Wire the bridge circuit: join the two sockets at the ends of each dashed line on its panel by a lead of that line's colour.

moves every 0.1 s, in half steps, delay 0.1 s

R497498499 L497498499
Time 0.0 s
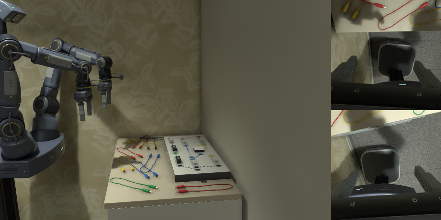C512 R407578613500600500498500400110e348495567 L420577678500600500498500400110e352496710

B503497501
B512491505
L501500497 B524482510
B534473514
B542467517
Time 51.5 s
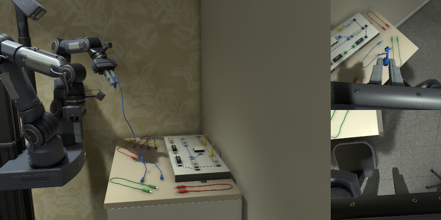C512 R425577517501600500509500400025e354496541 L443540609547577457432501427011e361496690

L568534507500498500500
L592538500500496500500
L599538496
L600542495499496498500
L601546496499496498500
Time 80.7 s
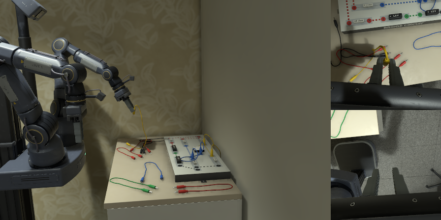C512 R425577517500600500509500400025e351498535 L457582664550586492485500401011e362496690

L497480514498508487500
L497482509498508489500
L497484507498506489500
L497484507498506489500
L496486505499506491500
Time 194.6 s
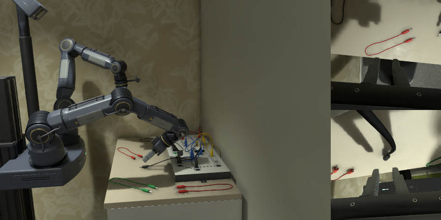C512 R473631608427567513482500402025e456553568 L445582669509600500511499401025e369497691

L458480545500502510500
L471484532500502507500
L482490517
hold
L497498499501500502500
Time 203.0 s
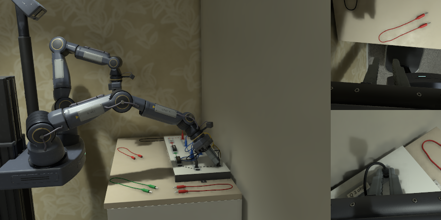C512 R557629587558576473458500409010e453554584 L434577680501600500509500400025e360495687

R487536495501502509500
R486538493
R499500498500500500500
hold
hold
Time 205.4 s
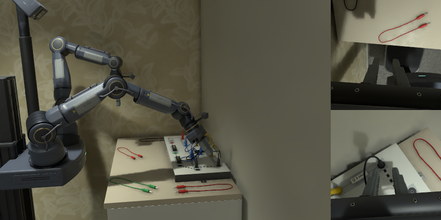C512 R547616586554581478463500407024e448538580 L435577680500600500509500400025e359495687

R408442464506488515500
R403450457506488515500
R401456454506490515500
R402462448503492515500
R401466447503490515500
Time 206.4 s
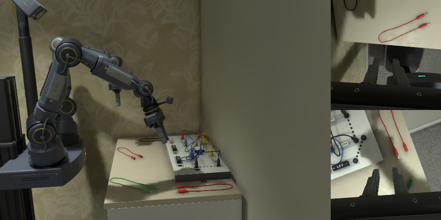C512 R497595562535593494482500402024e413501548 L435577680500600500509500400025e360495687

R402478441502490513500
R403480440503490515500
R401480437503492515500
R402480438500492514500
R402480438500490514500
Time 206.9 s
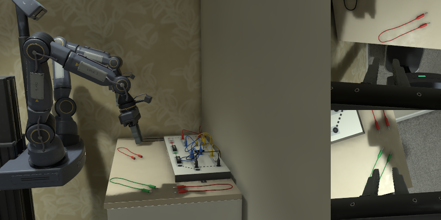C512 R472589546525597498490501400024e391496535 L435577680500600500509500400025e360495687

R402480438500490514500
R402480438500490514500
R403478440500490514500
R402476438501490516500
R401476439500490517500
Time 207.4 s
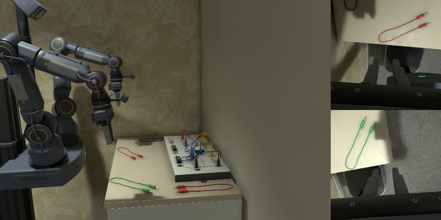C512 R446584530513599500500500400024e368496530 L435577680500600500509500400025e360495687

R408476444498490516500
R424476453499492513500
R442480462500494510500
R460484474498496508500
R477490487
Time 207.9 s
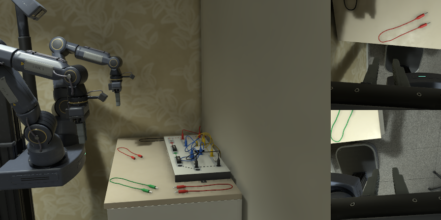C512 R426578518502600501508501400024e351499530 L434577680501600500509500400025e360495687

hold
hold
hold
hold
hold
R500500500
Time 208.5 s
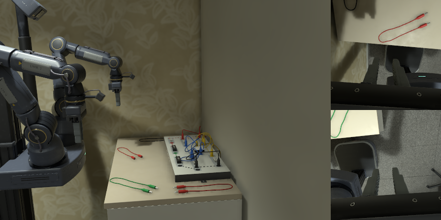C512 R425578517500600500508500400024e350500530 L434577680501600500509500400025e360495687

hold
hold
hold
B500495500
B500483500
B499468501
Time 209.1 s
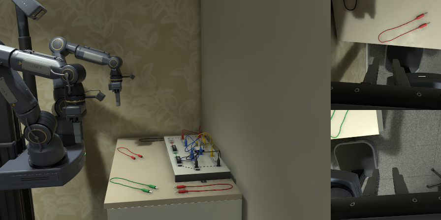C512 R425577516500600500508500400024e350500529 L435577679501600500509500400025e360495687

B499460501
B499462501
B500475500
hold
hold
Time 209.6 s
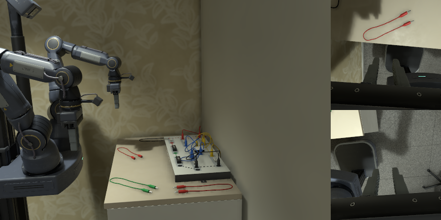C512 R426578498500600501508501400024e351500513 L436577661501600500509500400025e361495670

hold
hold
hold
hold
hold
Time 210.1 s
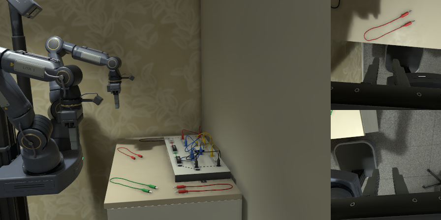C512 R426578500500600500508500400024e351500513 L436577663501600500509500400025e361495670

hold
L501500502496492501500
L504502502492482498500
L511504509487472499500
L516508516484468498500
L521510520484466498500
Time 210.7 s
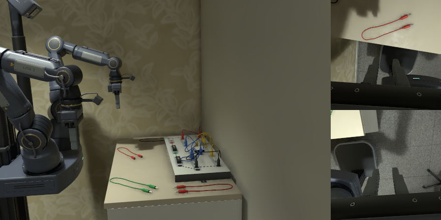C512 R426578500500600500508500400024e351500513 L437577663501600494521494402025e362495670

L525512522484464498500
L529514524483466500500
L531516527483464500500
L534516528484464498500
L534516528484466498500
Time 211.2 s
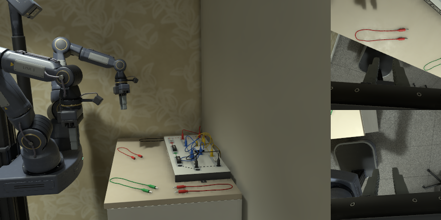C512 R426578500500600500508500400024e351500513 L444581670506598480551480416025e368496674

L536518531483466497500
L534518532484466498500
L534518532484464498500
L536518531484466498500
L538518535484464498500
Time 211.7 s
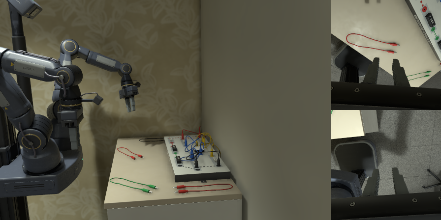C512 R426578500500600500508500400024e351500513 L454586678515594469574469440025e375499680

L538520535484464498500
L538520535483464497500
L538520535483466497500
L538520535484466498500
L538522535484466498500
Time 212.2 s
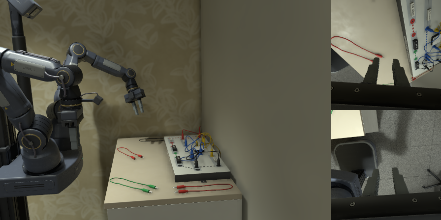C512 R426578500500600500508500400024e351500513 L464592687527588462588461472025e382504686

L541522535484464498500
L541522535484464498500
L538522535484466498500
L536522536483466497500
L538522535483464497500
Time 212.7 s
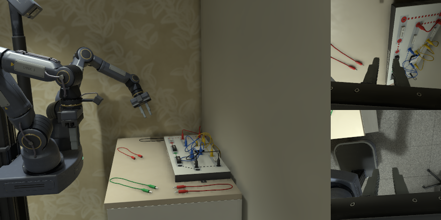C512 R426578500500600500508500400024e351500513 L475598697540583461591459507025e389510693

L538522535484464498500
L538522535484466498500
L536524536484464498500
L536524536484464498500e514532524
L536524536484466498500e514532524
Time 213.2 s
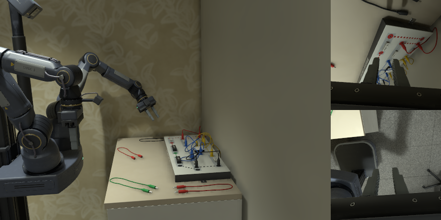C512 R426578500500600500508500400024e351500513 L486605706554576464582462542025e395518698

L534526535484466498500e519532521
L535526534484464498500
L533528534484464498500
L531528532483464497500
L530526530484466498500
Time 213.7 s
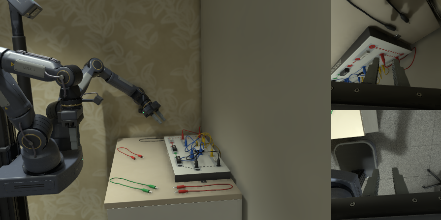C512 R426578500500600500508500400024e351500513 L496612716565571472563470572025e400526703

L530526530484466498500
L529528529484464498500
L525530526484464498500
L522530526484466498500
L521530524484466498500
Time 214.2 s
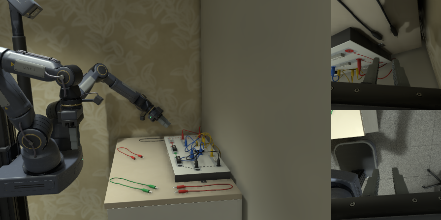C512 R426578500500600500508500400024e351500513 L504620724573567484536482592025e405534706

L518532519484466498500
L516534516484464498500
L508528512487470499500
L505524507490476500500
L501516504492482498500
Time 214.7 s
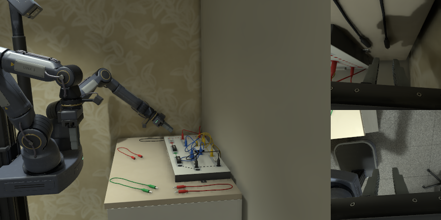C512 R426578500500600500508500400024e351500513 L509629729576565498506496600025e408541708

L498510501494488499500
hold
L499498498
hold
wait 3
L499498498
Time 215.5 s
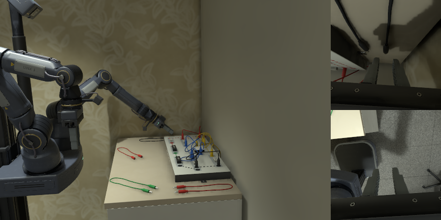C512 R426578500500600500508500400024e351500513 L509632730576565502497500600025e408543709

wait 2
L501518497500498500500
L502536496500496500500
L502536496500496500500
L500522500
hold
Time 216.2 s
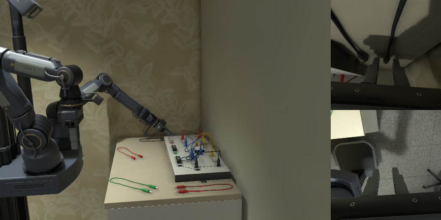C512 R426578500500600500508500400024e351500513 L510639729576565504494500600025e408548711

L499500498
hold
hold
L499500498500500500475
hold
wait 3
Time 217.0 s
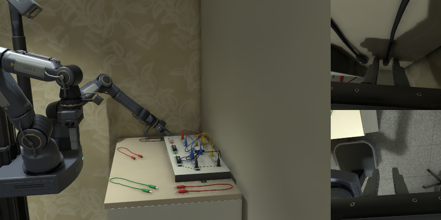C512 R426578500500600500508500400024e351500513 L510639729576565504494500600020e408549712

hold
L498494501504502499500
L498482501510510500500
L498468504517518500500
L496456505524524500500
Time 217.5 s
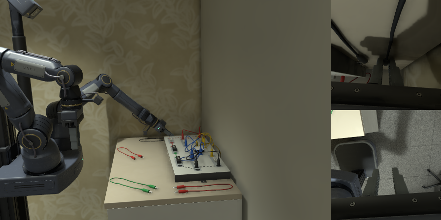C512 R426578500500600500508500400024e351500513 L510638729576565504497497600011e408548711

L493454505527526501500
L492450506528526502500
L491454504527526504500
L489454502526528502500
L488452503527528501500
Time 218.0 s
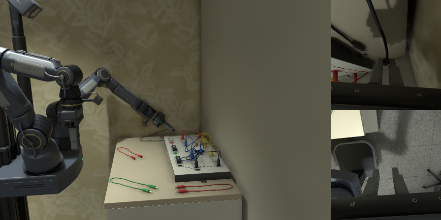C512 R426578500500600500508500400024e351500513 L508627731576565502520474594011e407539708

L485452503527528501500
L484454501528528502500
L484452501528528502500
L484452501526528502500
L483452500526528502500
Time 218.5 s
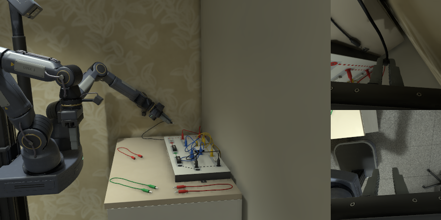C512 R426578500500600500508500400024e351500513 L505614732575566499543452576011e403530705

L481454501528528502500
L482454498528528502500
L481454496527528501500
L481454496527526501500
L479454497527526504500
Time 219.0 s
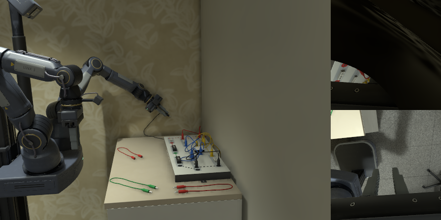C512 R426578500500600500508500400024e351500513 L500602732573568497561437548011e398523702

L479454497527528504500
L478454496527528501500
L479456495527528501500
L479456495526526502500
L479456495527526504500
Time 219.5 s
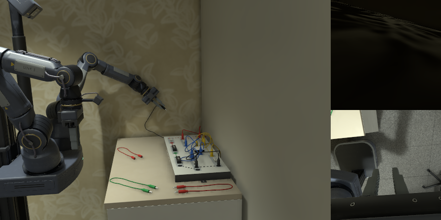C512 R426578500500600500508500400024e351500513 L495591731571571496570430514011e392516698

L478454493528528502500
L477454491527528501500
L478456493527528501500
L478456493528528502500
L480454492527528504500
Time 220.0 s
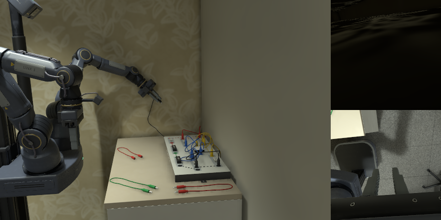C512 R426578500500600500508500400024e351500513 L490579729569573497571433478011e386510694

L479454490526526502500
L480456492527526501500
L480456489528528502500
L480456489528528502500
L482454488527528501500
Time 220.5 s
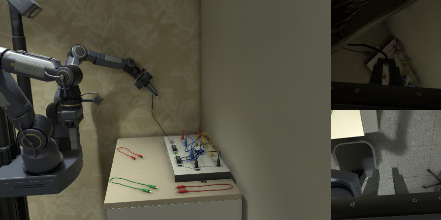C512 R426578500500600500508500400024e351500513 L485568727566575499562444446011e381506689

L482456491527528501500
L484456491528528502500
L483456490528528502500
L485456489526526502500
L486456490527526501500
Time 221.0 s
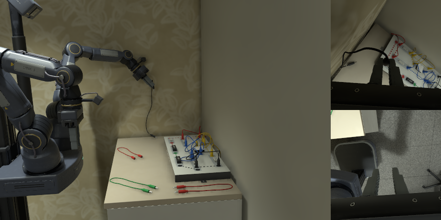C512 R426578500500600500508500400024e351500513 L481557725565576501545463419011e376502684

L490458490528528502500
L492460491526526502500
L493468493518518502500
L495476496513514501500
L497476495513514501500
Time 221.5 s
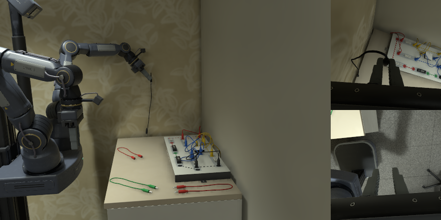C512 R426578500500600500508500400024e351500513 L478546722564577504526483405011e373500681

L497480495513512501500
L497482495512510499500
L498484497510510500500
L496484498508508502500
L498486497507508500500
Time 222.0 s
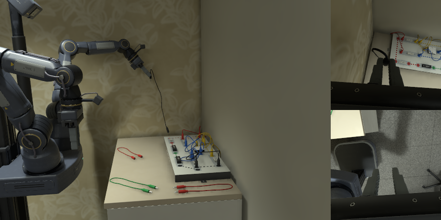C512 R426578500500600500508500400024e351500513 L478541721564577505515494401011e372499680

L498486497507508500500
L499490498506506501500
hold
hold
hold
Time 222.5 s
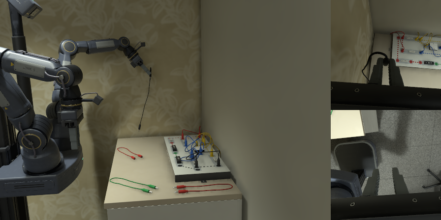C512 R426578500500600500508500400024e351500513 L478539721563577506509499400011e372499680

hold
L497500499
hold
hold
hold
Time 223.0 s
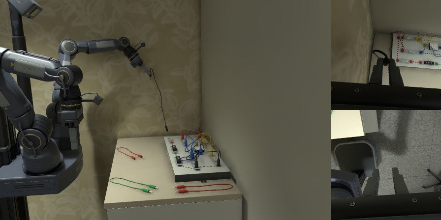C512 R426578500500600500508500400024e351500513 L478539721563577506510499400011e372499680

hold
hold
hold
hold
hold
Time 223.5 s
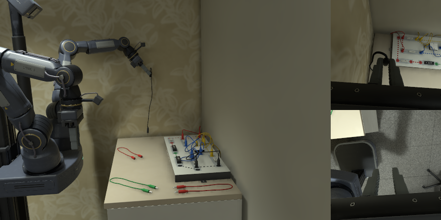C512 R426578500500600500508500400024e351500513 L478539721563577506510499400011e372499680

hold
hold
hold
hold
hold
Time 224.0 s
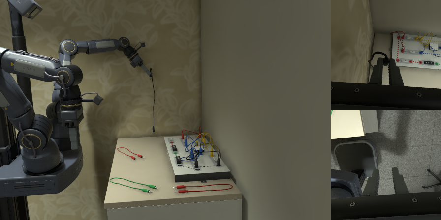C512 R426578500500600500508500400024e351500513 L478539721563577506510499400011e372499680

hold
hold
hold
hold
hold
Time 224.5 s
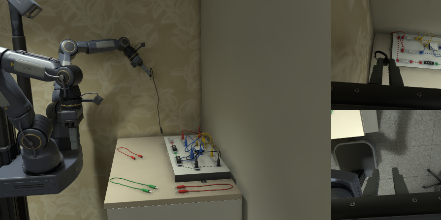C512 R426578500500600500508500400024e351500513 L478539721563577506510499400011e372499680

hold
hold
hold
hold
L479492502502502499500
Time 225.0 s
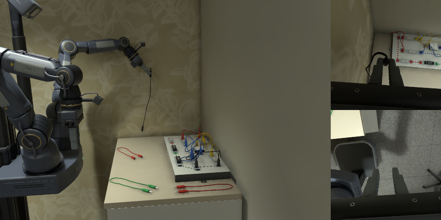C512 R426578500500600500508500400024e351500513 L478539721563577506510499400011e372499680

L459484504502506499500
L434480499500510500500
L419480492500514500500
L430486472500522500500
L451490449500532500500
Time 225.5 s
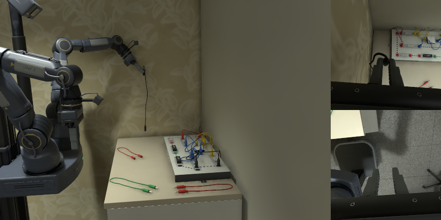C512 R426578500500600500508500400024e351500513 L466536721564577502503500400011e365496673

L469494434498538501500
L481496426498540501500
L489498423500538500500
L493498422500538500500
L495498421500540500500
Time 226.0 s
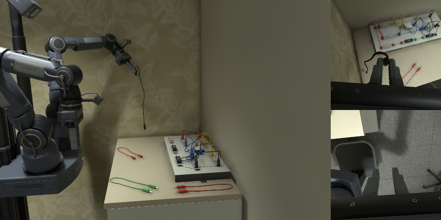C512 R426578500500600500508500400024e351500513 L458535704561577481471500404011e360494667

L498498422500540500500
L498498422500540500500
L499500421500538500500
L499500421497538499500
L498498422497538499500
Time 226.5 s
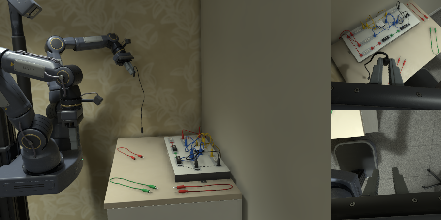C512 R426578500500600500508500400024e351500513 L457534683551577461439500421011e360494667

L499500421500536500500
L499500416502530499500
L498502405500518500500
L497506396500504500500e481494479
L499510392500496500500e476494475
